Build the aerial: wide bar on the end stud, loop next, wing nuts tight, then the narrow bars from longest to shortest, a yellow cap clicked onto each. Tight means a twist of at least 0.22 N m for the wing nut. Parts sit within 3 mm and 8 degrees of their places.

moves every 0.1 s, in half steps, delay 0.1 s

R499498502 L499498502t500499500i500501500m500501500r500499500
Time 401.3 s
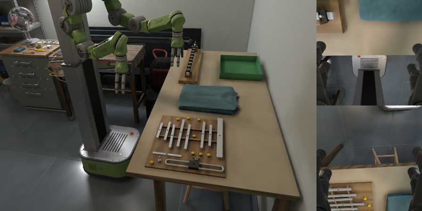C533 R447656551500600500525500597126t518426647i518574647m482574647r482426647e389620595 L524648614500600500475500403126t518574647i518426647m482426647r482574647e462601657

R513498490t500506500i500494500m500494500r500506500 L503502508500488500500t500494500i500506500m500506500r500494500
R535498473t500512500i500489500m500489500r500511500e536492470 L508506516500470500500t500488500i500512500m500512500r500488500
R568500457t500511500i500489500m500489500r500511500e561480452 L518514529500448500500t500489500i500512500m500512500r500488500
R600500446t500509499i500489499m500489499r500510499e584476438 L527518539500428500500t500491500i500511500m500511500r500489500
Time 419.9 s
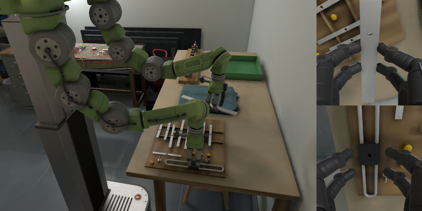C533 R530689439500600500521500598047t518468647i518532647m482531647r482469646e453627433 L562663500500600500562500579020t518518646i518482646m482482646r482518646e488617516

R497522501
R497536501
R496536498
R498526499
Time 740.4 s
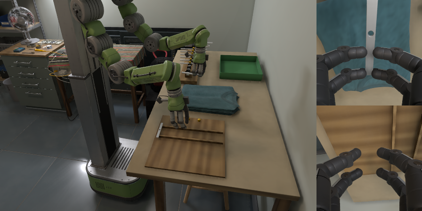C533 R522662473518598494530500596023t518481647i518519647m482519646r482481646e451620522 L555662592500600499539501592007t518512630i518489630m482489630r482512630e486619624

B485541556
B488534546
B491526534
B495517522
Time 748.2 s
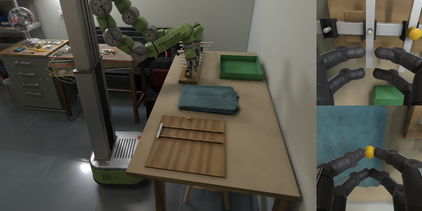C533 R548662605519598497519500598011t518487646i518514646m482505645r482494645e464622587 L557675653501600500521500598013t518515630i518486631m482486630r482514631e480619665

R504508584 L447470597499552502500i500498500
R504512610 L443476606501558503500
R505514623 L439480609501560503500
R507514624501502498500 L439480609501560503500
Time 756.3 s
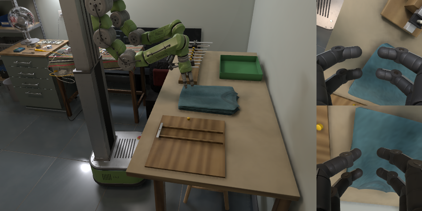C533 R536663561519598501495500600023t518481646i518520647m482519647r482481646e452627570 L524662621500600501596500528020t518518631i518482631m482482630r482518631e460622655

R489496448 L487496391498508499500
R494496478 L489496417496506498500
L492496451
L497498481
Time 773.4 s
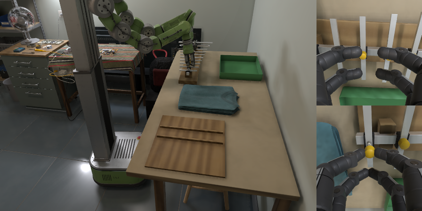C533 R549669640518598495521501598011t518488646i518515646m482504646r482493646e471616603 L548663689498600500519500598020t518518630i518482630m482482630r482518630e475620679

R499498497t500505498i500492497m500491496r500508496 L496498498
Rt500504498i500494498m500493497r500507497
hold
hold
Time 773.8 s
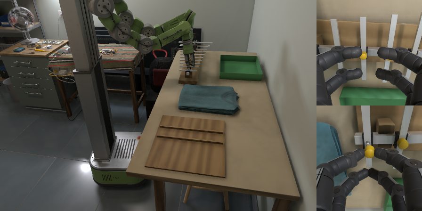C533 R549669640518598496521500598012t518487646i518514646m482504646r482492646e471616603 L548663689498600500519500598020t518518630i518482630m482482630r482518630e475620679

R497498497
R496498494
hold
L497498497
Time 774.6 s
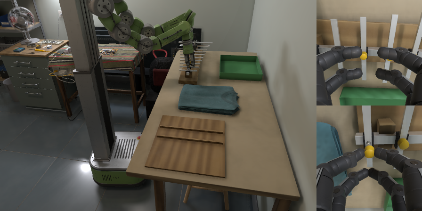C533 R549669640518598496521500598012t518487646i518515646m482504646r482492646e471616602 L548663689498600500519500598020t518518630i518482630m482482630r482518630e475620678

R495514496
R495508496
R497502497
hold
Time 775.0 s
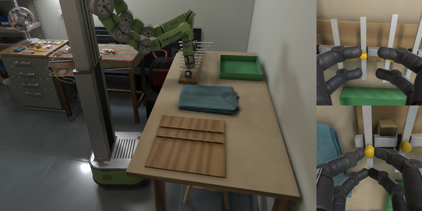C533 R548671639518598496521500598012t518487646i518515646m482504646r482492646e471617602 L548663689498600500519500598020t518518630i518482630m482482630r482518630e475620678

hold
R497500497
R495502496
R495506496
R496510498
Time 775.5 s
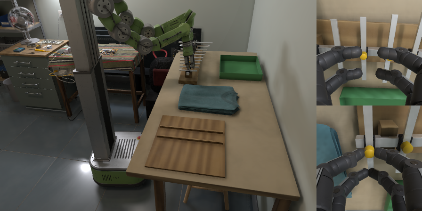C533 R548672639518598496521500598012t518487646i518515646m482504646r482492646e471617602 L548663689498600500519500598020t518518630i518482630m482482630r482518630e475620678

hold
Rt500506498i500492497m500491496r500509496
Rt500505498m500492496r500508496
hold
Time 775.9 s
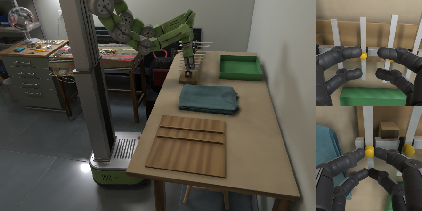C533 R548673639518598496521500598012t518487646i518515646m482504646r482492646e470617602 L548663689498600500519500598020t518518630i518482630m482482630r482518630e475620678

Rt500504499i500494498m500494497r500506498
Rt500501499i500498499m500498499r500502499
R499500497t500499500i500501500m500501500r500499500
Rt500499500i500501500m500501500r500499500
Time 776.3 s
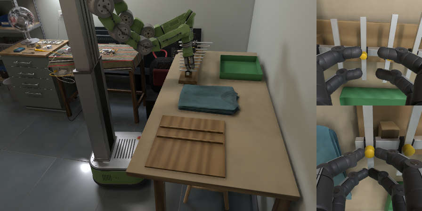C533 R548673639518598496521500598012t518487646i518515646m482504646r482492646e470617602 L548663689498600500519500598020t518518630i518482630m482482630r482518630e475620678

Rt500498500i500502500m500502500r500498500
Rt500497500i500502500m500502500r500498500
R496498498t500494500i500506500m500507500r500493500
Rt500496500m500513500r500491500
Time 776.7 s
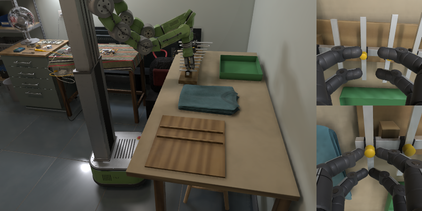C533 R548674639518598496521500598017t518484646i518517646m482506647r482490646e470617602 L548663689498600500519500598020t518518630i518482630m482482630r482518630e475620678

Ri500503500
Ri500499500
hold
R499494497i500498500
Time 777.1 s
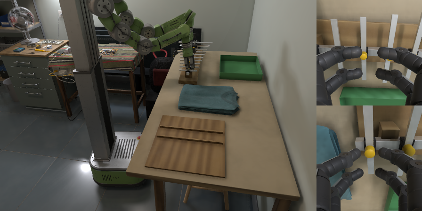C533 R548673639518598496521500598025t518481646i518522646m482518646r482482646e470618602 L548663689498600500519500598020t518518630i518482630m482482630r482518630e475620678

R499490497
R499478497
R495472496
R496478483
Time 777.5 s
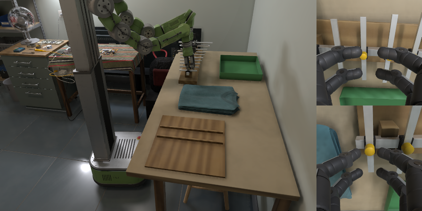C533 R548672639518598496521500598023t518481646i518520646m482519647r482481646e470617602 L548663689498600500519500598020t518518630i518482630m482482630r482518630e475620678

R495492470
R496502474501500498500
R496506488
R497510497500500500500
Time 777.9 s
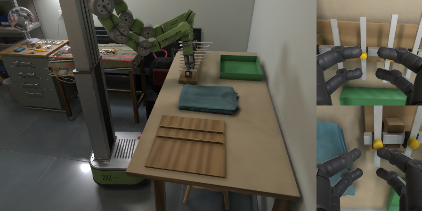C533 R548669635519598496520500598023t518481646i518520646m482519647r482481646e469619600 L548663689498600500519500598020t518518630i518482630m482482630r482518630e475620678

R498510499
R498512499
R497514497i500501501
hold
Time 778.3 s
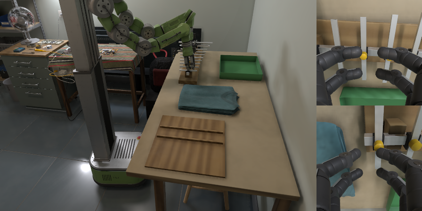C533 R548671635519598497520499598021t518481646i518518645m482519647r482481646e469619600 L548663689498600500519500598020t518518630i518482630m482482630r482518630e475620678

R496512494i500503502
Ri500503502
Ri500503503
Rt500496500i500508503m500504500r500496500 L496496498t500503500i500497500m500497500r500503500
Rt500491500i500515503m500509500r500490500 L480482496t500508500i500491500m500491500r500509500
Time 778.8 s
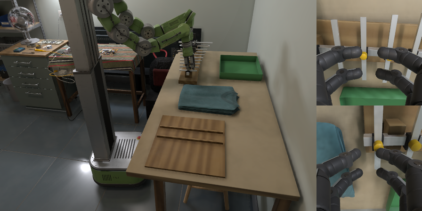C533 R548671636519598497520499598021t518481646i518518645m482519647r482481646e469619599 L548663689498600500519500598020t518518630i518482630m482482630r482518630e475620678

R496510494t500490500i500519503m500511500r500489500 L462466493501498498500t500512501i500488500m500488500r500512500
R497508497i500522503e500504500 L441450491e451484493
R496502498i500523503e501506503 L427442489501500498500e437466491
R496478498i500523503e501506503 L435446490e442460493
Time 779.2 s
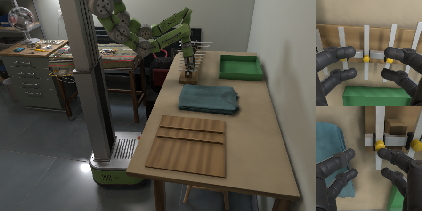C533 R548671635519598497520499598035t518471646i518521645m482529647r482471646e469619599 L541657688500600501518499598041t518529631i518472630m482472630r482528631e469619678

R491450496500500500500i500509501e500504504 L451460493m500499500e459466494
R466426484501500507500i500494499e502502501 L474478496499500502500e481478499
R434422466503500514500i500490499
R412428452502500520500i500491499 L496498498
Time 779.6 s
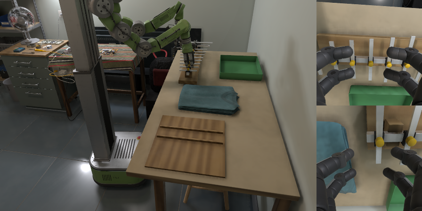C533 R545663634517599497520499598054t518470646i518540648m482531647r482469646e469621599 L531648686501600500519499598045t518531631i518470630m482470630r482530630e459613676

R404442449503500523500
R417456459504500521500
R433466468502500516500
R458478480500500511500
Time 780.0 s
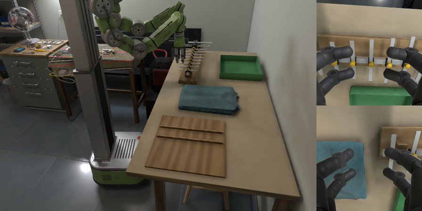C533 R528651625505600500520499598045t518470646i518531647m482531647r482469646e462619593 L531648686500600500518500598045t518531631i518470630m482470630r482530630e459613676

hold
hold
R501500498
hold
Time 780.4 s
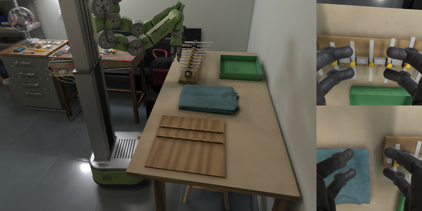C533 R523648623500600500520500598045t518470646i518531647m482531647r482469646e459614591 L531648686500600500518500598045t518531631i518470630m482470630r482530630e459613676

hold
hold
hold
hold
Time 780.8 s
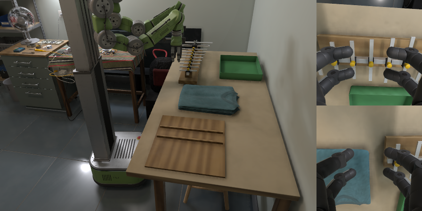C533 R523648623500600500520500598045t518470646i518531647m482531647r482469646e458614591 L531648686500600500518500598045t518531631i518470630m482470630r482530630e459613676

hold
hold
hold
hold
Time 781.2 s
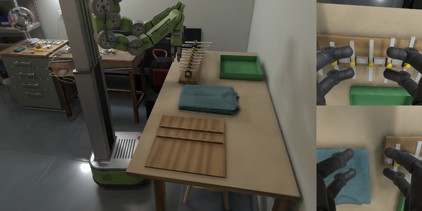C533 R523648623500600500520500598045t518470646i518531647m482531647r482469646e459614591 L531648686500600500518500598045t518531631i518470630m482470630r482530630e459613676

hold
hold
hold
hold
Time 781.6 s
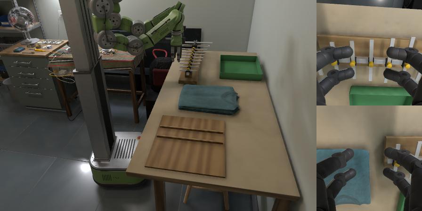C533 R523648623500600500520500598045t518470646i518531647m482531647r482469646e458614591 L531648686500600500518500598045t518531631i518470630m482470630r482530630e459613676

hold
hold
hold
hold
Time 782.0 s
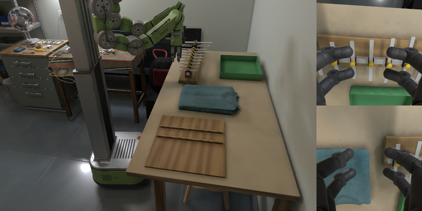C533 R523648623500600500520500598045t518470646i518531647m482531647r482469646e458614591 L531648686500600500518500598045t518531631i518470630m482470630r482530630e459613676

done
